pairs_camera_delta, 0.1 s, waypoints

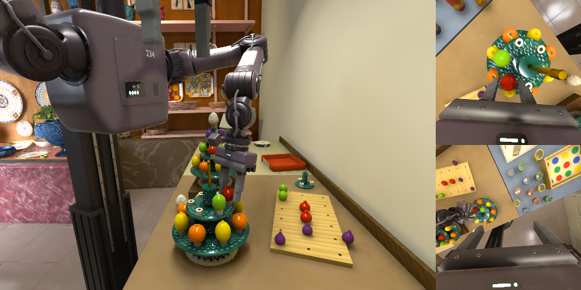R -47 -136 288, 2 97 25, -40 24 -88, 110. L 32 131 577, -13 98 11, -66 -17 73, 42. Base. Camera 1290, -2 -97 -25

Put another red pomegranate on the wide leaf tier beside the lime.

R: position x=-1 y=+0 z=+0 rotation rx=-0.1 ry=+0.0 rz=-0.1 | L: position x=+1 y=-18 z=-4 rotation rx=-0.1 ry=-1.0 rz=-0.1 | base forward=+0 left=+0 turn_left=+0.0
